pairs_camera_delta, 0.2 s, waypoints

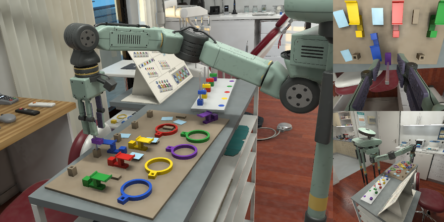R -200 40 910, 6 92 38, -45 37 -81, 36. Base. Camera 468, -7 -93 -37

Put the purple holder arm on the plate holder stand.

position x=-2 y=+4 z=+4 rotation rx=-0.1 ry=-0.2 rz=+0.5 | base forward=+0 left=+0 turn_left=+0.0
